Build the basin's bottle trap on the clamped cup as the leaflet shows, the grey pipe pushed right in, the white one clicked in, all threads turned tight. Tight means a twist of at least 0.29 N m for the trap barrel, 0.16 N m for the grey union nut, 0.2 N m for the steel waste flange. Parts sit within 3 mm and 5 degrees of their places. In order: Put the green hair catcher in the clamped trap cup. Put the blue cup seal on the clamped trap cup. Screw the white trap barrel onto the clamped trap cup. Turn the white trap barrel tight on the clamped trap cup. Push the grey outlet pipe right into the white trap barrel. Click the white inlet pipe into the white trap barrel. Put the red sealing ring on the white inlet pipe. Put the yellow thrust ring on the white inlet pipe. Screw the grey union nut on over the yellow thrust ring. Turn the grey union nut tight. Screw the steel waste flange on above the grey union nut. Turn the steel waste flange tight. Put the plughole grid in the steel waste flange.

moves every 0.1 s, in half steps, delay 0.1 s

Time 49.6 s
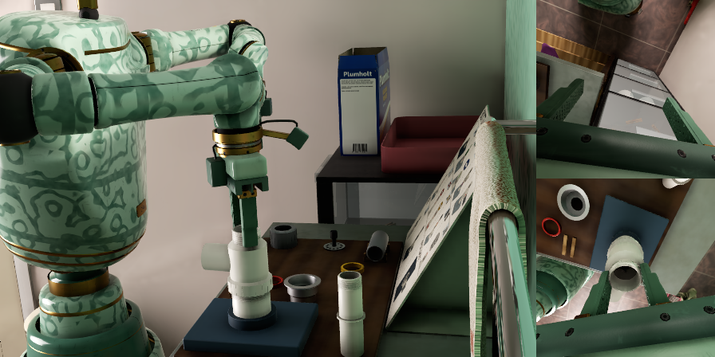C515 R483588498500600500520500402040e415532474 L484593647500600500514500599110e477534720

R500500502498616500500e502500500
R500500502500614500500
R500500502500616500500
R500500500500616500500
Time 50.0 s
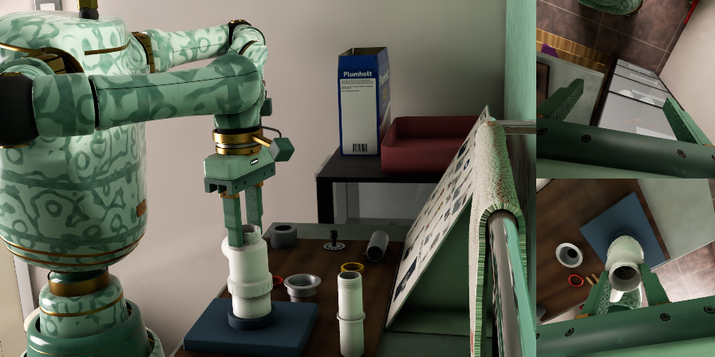C515 R483588498500600500438500421040e415533474 L484593647500600500514500599110e477534720

R500500500500614500500
R500500500500616500500
R500500500500616500500e506500501
R500500500500616500500
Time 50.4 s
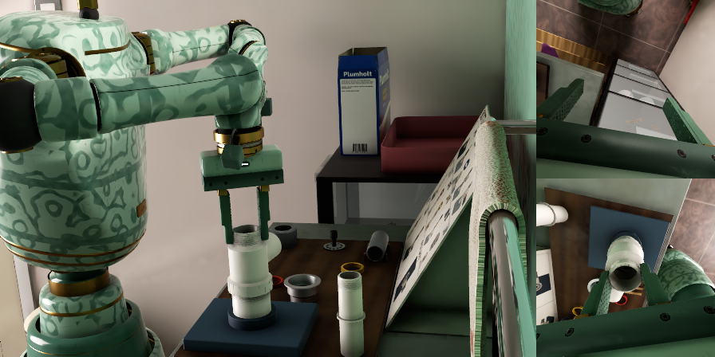C515 R484589498500600500400500495040e415535474 L484593648500600500514500599110e477534720

R500500500500616500500
R500500498500614500500
R500500498500614500500
R500500498500608500500
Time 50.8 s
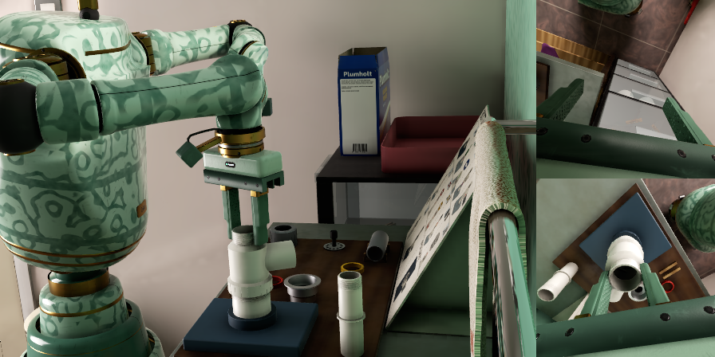C515 R484589498500600500431500572040e415535474 L484593647500600500514500599110e477534720

R500500498500584500500
R500500498500556500500
R498500500500528500500
R498500500500510500500
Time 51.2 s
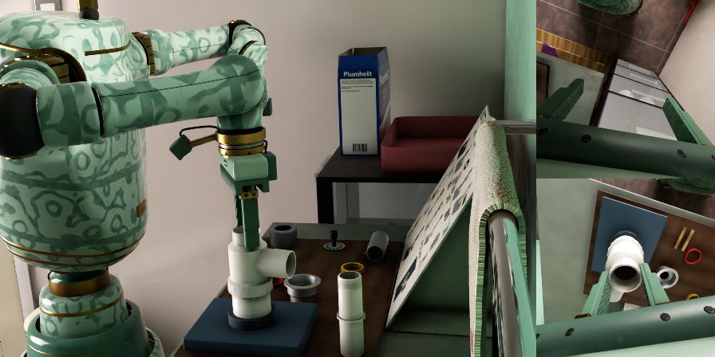C515 R484589498500600500480500598040e416537474 L484593647500600500514500599110e477534720

hold
hold
R498500500500500500510
hold
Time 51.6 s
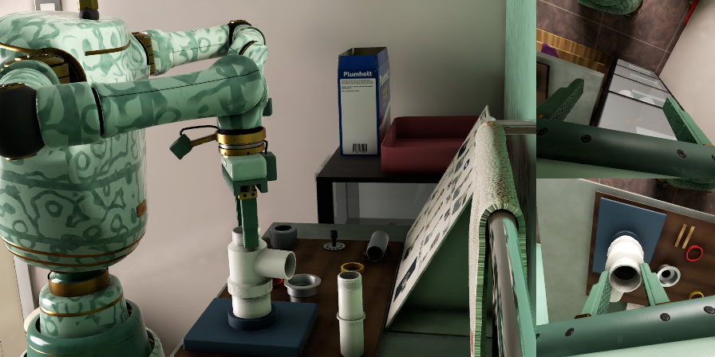C515 R484589498500600500480500598042e416537474 L484593647500600500514500599110e477534720

hold
hold
R500498500500490500500
R500498500500472500500e500492500
R500500500500444500500
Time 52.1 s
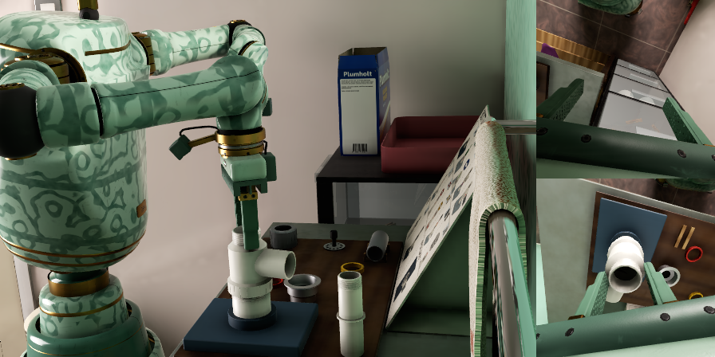C515 R484589498500600500478500598050e415537474 L484593647500600500514500599110e477534720

R498498500500414500500
R498500500500392500500
R500498500500384500500
R500498500500382500500
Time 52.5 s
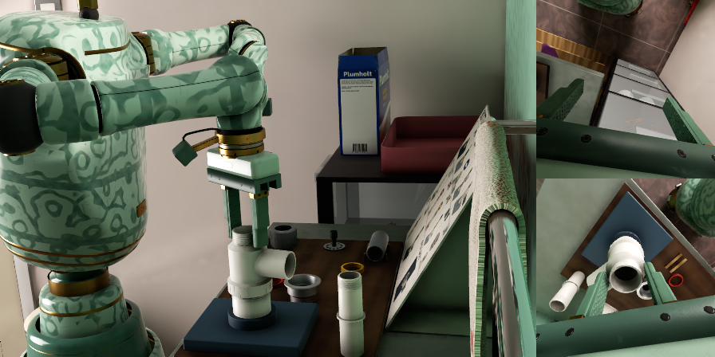C515 R484589498500600500421500562050e415535474 L484593647500600500514500599110e477534720

R498500500500382500500
R498500500500384500500e500490500
R498498500500384500500
R500498500500382500500
